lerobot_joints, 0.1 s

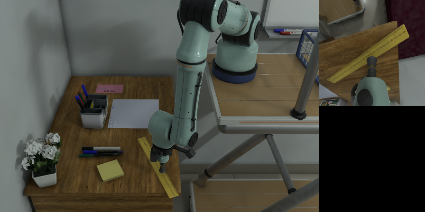R joints -60 59 -1 117 7 4 56, 541 279 29, 0 0 -100, 5 100 0, 40. Camera 565 1063 868, -1 -81 -59, -100 1 1
{"j1.pos": -60.0, "j2.pos": 58.8, "j3.pos": -0.8, "j4.pos": 117.0, "j5.pos": 6.6, "j6.pos": 4.0, "j7.pos": 55.8, "grip.pos": 100}

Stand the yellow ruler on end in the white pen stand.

{"j1.pos": -59.9, "j2.pos": 59.8, "j3.pos": -0.7, "j4.pos": 116.4, "j5.pos": 6.6, "j6.pos": 3.7, "j7.pos": 55.8, "grip.pos": 100}
